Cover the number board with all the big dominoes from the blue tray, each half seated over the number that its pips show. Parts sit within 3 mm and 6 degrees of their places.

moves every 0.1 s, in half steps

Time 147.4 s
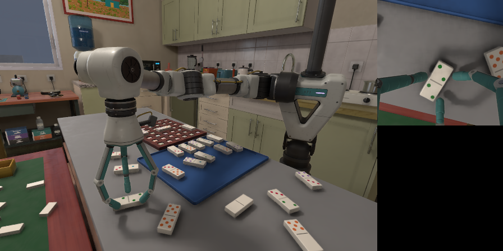C517 R462571348500600500539500408048t500469699i527515700m473515699e498512430

hold
hold
hold
hold
R502498504t500502500i497499500m502499500
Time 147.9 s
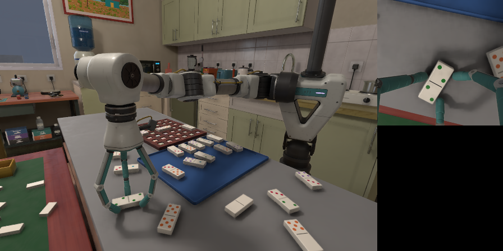C517 R462572347500600500539500408048t500469699i527515700m473515699e498513430

R502500502t500505500i495498500m504498500
Rm504498500
Rt500505500i496497500m504498500
R504498502t500499500i496497500m504497500
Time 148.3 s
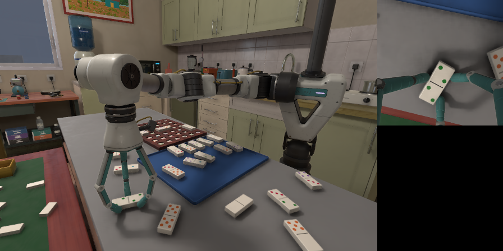C517 R462573347500600500539500408040t500473700i522514700m477514700e498513430

Ri500499500m504497500
Rm504497500
Rt500505499i496497499m502498499
R504492502t500511497i489493496m508495497
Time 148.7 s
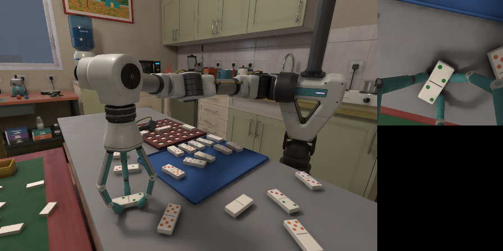C517 R462573348500600500539500408037t500472699i520512700m480512699e497513430

R504486502t500516496i483490494m513491495
R504470502500498500500t500516496i485489495m515490495
R504452506500496500500i490489496m511489496
R502436526500486500500i494488497m507489496
